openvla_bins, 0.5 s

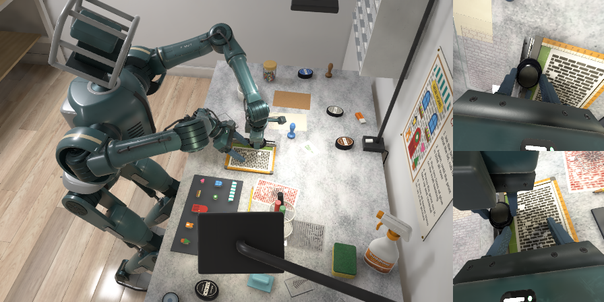R 63 -1 1450, 73 54 42, -18 74 -65, 75. L 119 -40 1471, 7 44 89, -15 89 -43, 46. Base. Camera 1086, -2 -68 -73

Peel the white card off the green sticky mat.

128 128 128 128 128 128 173 128 126 128 115 126 129 84 128 128 128
